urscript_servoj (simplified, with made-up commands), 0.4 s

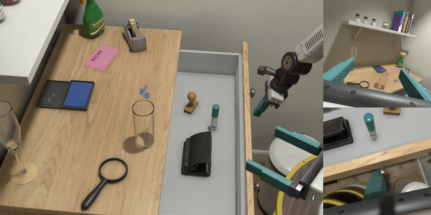R joints 26 11 1 140 26 11 112, 450 -277 129, 33 10 -94, 28 -96 0, 0. L joints 22 -51 -22 137 64 50 85, 340 263 584, 97 -24 -7, -24 -97 -5, 110. Camera 290 882 1312, 30 -63 -72, -91 -42 -1
right: servoj([0.4625, 0.1870, 0.0227, 2.4487, 0.4539, 0.1963, 1.9569])
right: rq_move(255)
left: servoj([0.3853, -0.8895, -0.3756, 2.3966, 1.1186, 0.8751, 1.4914])
left: rq_move(0)

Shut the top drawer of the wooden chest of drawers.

right: servoj([0.4350, 0.2480, 0.0576, 2.3886, 0.3625, 0.1777, 2.1002])
